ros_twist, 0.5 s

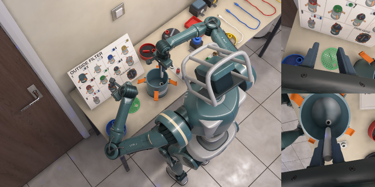R 400 -47 209, -1 0 -100, 100 -1 -1, 15. L 442 242 239, 57 2 -82, 3 -100 -1, 40. Base. Camera -220 553 1655, 36 -25 -90, -65 -76 -5

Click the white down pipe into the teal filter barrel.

right_twist: {linear: {x: -0.001, y: 0.002, z: -0.133}, angular: {x: 0.01, y: 0.01, z: 0.00}}
right_gripper: {position: 0.000}
left_twist: {linear: {x: 0.000, y: 0.000, z: 0.000}, angular: {x: 0.00, y: 0.00, z: 0.00}}
left_gripper: {position: 0.040}
cmd_vel: {linear: {x: 0.000, y: 0.000}, angular: {z: 0.000}}
